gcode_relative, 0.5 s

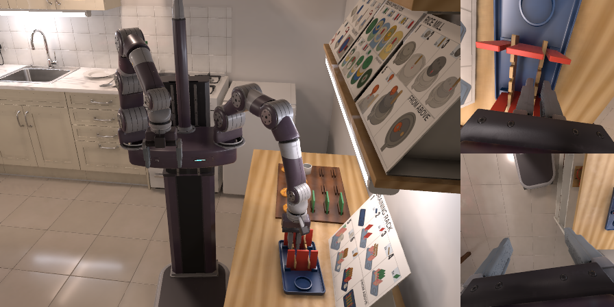R 348 -37 388, 0 0 -100, 0 100 0, 94. L 403 412 73, 0 0 -100, -8 -100 0, 16. Base. Camera 1459 144 998, -89 3 -46, 4 100 0

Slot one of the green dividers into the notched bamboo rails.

T2 G91 G1 X-57.2 Y25.8 Z43.4 A0.1 B0.0 C-0.8 S30.2
